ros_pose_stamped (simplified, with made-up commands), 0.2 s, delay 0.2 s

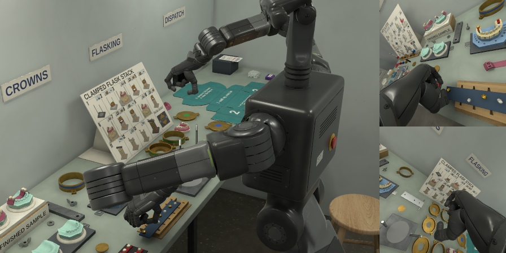R 453 -209 301, 0 0 -100, 100 0 0, 28, tips 16 17 107, 16 77 108, 6 43 74, -10 40 66, -21 39 60. L 347 186 47, 1 -1 -100, -78 -63 0, 5, tips 17 -32 106, 18 -62 108, 7 -43 74, -10 -40 66, -21 -39 59. Base. Camera -383 1159 944, 46 -78 -43, -86 -51 0
right_pose: {position: {x: 0.4529, y: -0.2085, z: 0.3011}, orientation: {x: -0.707, y: -0.707, z: 0.001, w: 0.001}}
right_gripper: {position: 0.0279}
right_thumb: {thumb_x: 0.0160, thumb_y: 0.0172, thumb_z: 0.1067}
right_index: {index_x: 0.0162, index_y: 0.0768, index_z: 0.1076}
right_middle: {middle_x: 0.0064, middle_y: 0.0434, middle_z: 0.0740}
right_ring: {ring_x: -0.0097, ring_y: 0.0404, ring_z: 0.0657}
right_little: {little_x: -0.0214, little_y: 0.0392, little_z: 0.0596}
left_pose: {position: {x: 0.3472, y: 0.1864, z: 0.0474}, orientation: {x: 0.903, y: -0.430, z: 0.004, w: 0.002}}
left_gripper: {position: 0.0052}
left_thumb: {thumb_x: 0.0173, thumb_y: -0.0322, thumb_z: 0.1064}
left_index: {index_x: 0.0178, index_y: -0.0618, index_z: 0.1083}
left_middle: {middle_x: 0.0066, middle_y: -0.0431, middle_z: 0.0740}
left_ring: {ring_x: -0.0096, ring_y: -0.0404, ring_z: 0.0662}
left_little: {little_x: -0.0210, little_y: -0.0392, little_z: 0.0593}
base: {forward: 0.0000, left: 0.0000, turn_left: 0.000}

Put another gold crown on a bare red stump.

right_pose: {position: {x: 0.4533, y: -0.2090, z: 0.3012}, orientation: {x: -0.707, y: -0.707, z: 0.000, w: 0.001}}
right_thumb: {thumb_x: 0.0161, thumb_y: 0.0173, thumb_z: 0.1068}
right_index: {index_x: 0.0159, index_y: 0.0773, index_z: 0.1077}
right_middle: {middle_x: 0.0064, middle_y: 0.0438, middle_z: 0.0737}
right_ring: {ring_x: -0.0098, ring_y: 0.0406, ring_z: 0.0652}
right_little: {little_x: -0.0211, little_y: 0.0392, little_z: 0.0597}
left_pose: {position: {x: 0.3432, y: 0.1875, z: 0.0416}, orientation: {x: 0.903, y: -0.430, z: 0.002, w: 0.003}}
left_gripper: {position: 0.0051}
left_thumb: {thumb_x: 0.0173, thumb_y: -0.0321, thumb_z: 0.1064}
left_index: {index_x: 0.0177, index_y: -0.0617, index_z: 0.1082}
left_middle: {middle_x: 0.0065, middle_y: -0.0433, middle_z: 0.0736}
left_ring: {ring_x: -0.0097, ring_y: -0.0404, ring_z: 0.0663}
left_little: {little_x: -0.0207, little_y: -0.0392, little_z: 0.0593}
base: {forward: 0.0000, left: -0.0001, turn_left: 0.000}
